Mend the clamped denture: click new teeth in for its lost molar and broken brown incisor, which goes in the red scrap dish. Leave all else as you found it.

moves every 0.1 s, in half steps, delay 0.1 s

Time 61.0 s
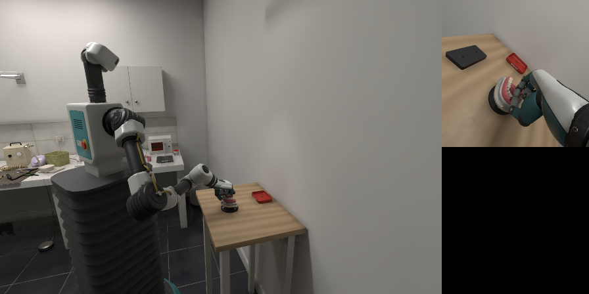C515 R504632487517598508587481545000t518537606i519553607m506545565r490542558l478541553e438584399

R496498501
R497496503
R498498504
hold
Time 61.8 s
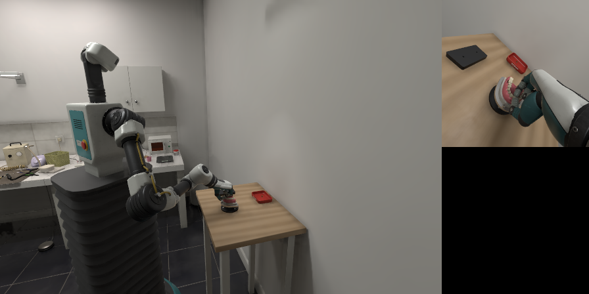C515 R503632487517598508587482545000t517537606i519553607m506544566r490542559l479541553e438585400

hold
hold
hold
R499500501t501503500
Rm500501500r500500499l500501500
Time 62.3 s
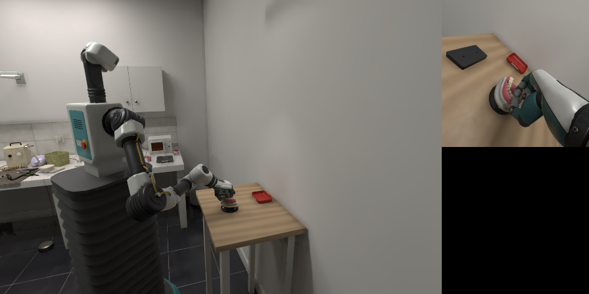C515 R503632487517598508587481545000t517537606i519553607m506543567r490542560l478540554e438585400

R500498503i501496498m500501499l500501499
Rr500500498
R500500503m500500499
hold
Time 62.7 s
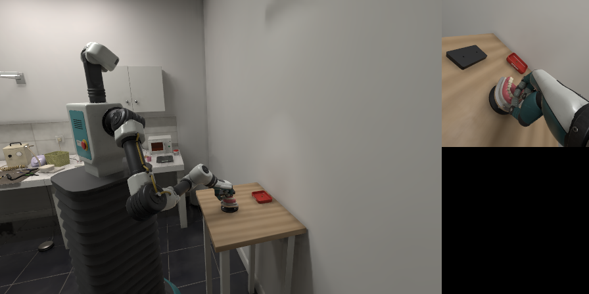C515 R503632487516598508587482545000t517537606i519553607m506544566r490542559l478541553e438585400

hold
R500498503
hold
hold
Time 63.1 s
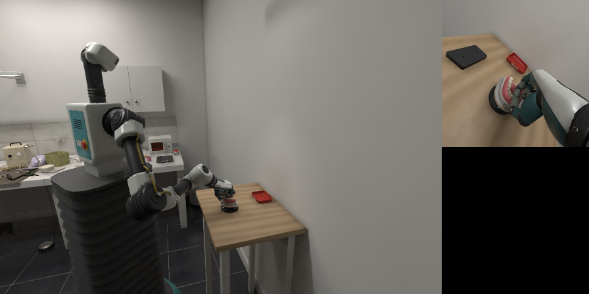C515 R503632487516598508587482545000t518537606i519553607m506544566r490542558l478541553e438585400

R497500503
hold
R498502504
hold
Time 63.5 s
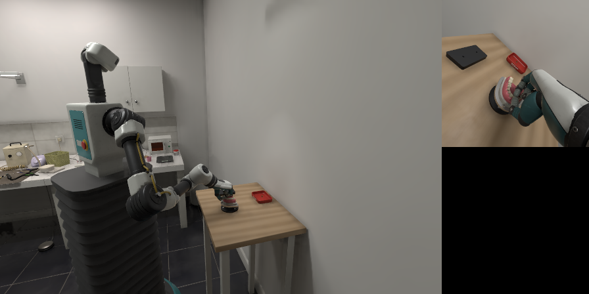C515 R503632487517598508587481545000t518537606i519553608m506544566r490542558l478541553e438585400

R500500503
R500498503
hold
R497496505
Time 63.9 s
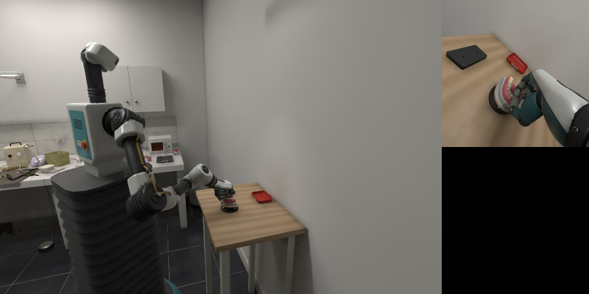C515 R503632487516598508588482545000t518537606i519553608m506544566r490542558l478541553e438585400

hold
R498496507
R498494507
R500492506
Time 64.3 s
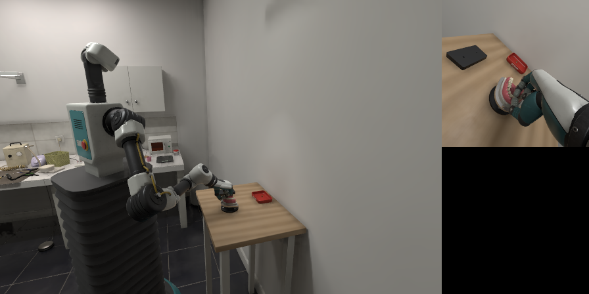C515 R503632487516598508588482545000t518537607i519553608m506544566r490542558l478541553e438585400

R500496503
hold
R500502503
R500502503
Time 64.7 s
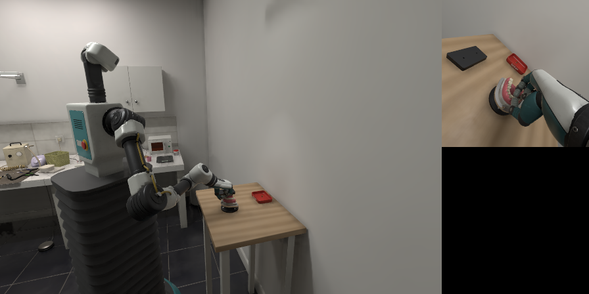C515 R503632487516598508587482545000t518537607i519552607m506544566r490542558l478541553e438585400

hold
R500500503
R500502503
hold
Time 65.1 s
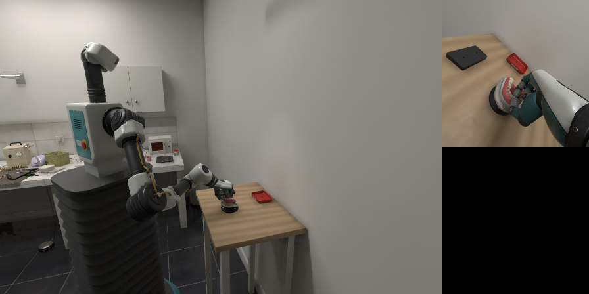C515 R503632487516598508587482545000t518537607i519552607m506544566r490542558l478541553e438585400

R498502504
hold
R500498503
R503496503
